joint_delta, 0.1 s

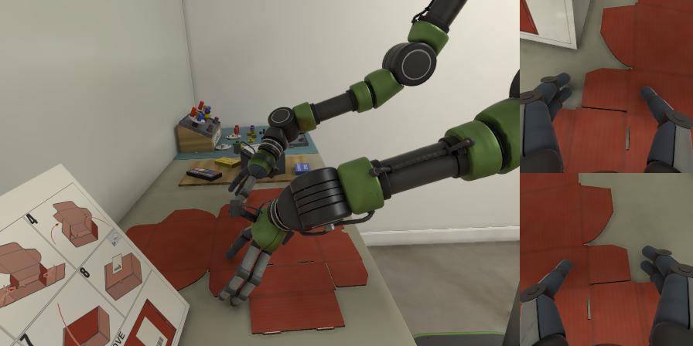R joints -1 24 49 59 -52 43, 727 -133 38, 64 5 -77, 4 -100 -3, 100, tips 0 -59 146, 12 58 147, -12 58 147. L joints 0 18 55 57 -46 49, 705 159 24, 64 4 -77, 9 -100 2, 100, tips 0 59 146, 12 -58 147, -12 -58 147. Torso joints 752. Base. Camera 622 648 399, 4 -93 -35, -100 -2 -6

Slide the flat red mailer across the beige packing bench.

R498516443525524456501t500499500i500500500m500500500 L500504485509505487501t500500500i500500500m500500500 B500500500
